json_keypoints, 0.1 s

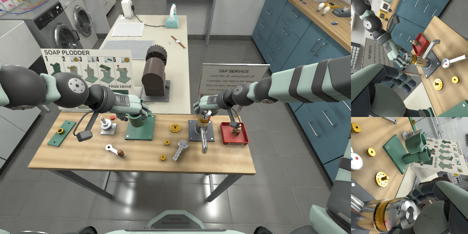R 525 -123 145, 28 -7 -96, 28 96 2, 48, tips 13 9 104, 20 70 105, 5 70 105, -9 36 47. L 415 129 260, 28 7 -96, -24 97 0, 40, tips 13 -13 105, 20 -65 105, 5 -66 105, -8 -33 55. Base. Head 0 53. Camera 128 0 645, 60 0 -80, 0 -100 0
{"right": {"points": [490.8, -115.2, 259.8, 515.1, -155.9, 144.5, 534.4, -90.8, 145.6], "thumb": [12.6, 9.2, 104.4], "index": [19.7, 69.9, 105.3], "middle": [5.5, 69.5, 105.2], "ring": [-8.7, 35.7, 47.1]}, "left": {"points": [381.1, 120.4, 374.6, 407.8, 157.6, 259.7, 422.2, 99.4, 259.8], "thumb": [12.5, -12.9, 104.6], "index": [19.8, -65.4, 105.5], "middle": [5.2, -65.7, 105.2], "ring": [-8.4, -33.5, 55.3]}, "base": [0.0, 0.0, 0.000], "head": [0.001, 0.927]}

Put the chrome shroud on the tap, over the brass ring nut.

{"right": {"points": [489.5, -115.6, 258.6, 515.9, -149.4, 143.4, 531.1, -98.1, 144.2], "thumb": [13.6, 31.0, 100.6], "index": [18.7, 59.1, 104.3], "middle": [5.2, 57.7, 102.0], "ring": [-8.7, 35.4, 47.9]}, "left": {"points": [381.3, 120.5, 374.5, 407.9, 158.1, 259.6, 422.4, 99.3, 259.7], "thumb": [12.5, -12.2, 104.5], "middle": [5.1, -66.0, 105.1], "ring": [-8.4, -33.5, 55.1]}, "base": [0.1, 0.0, 0.000]}
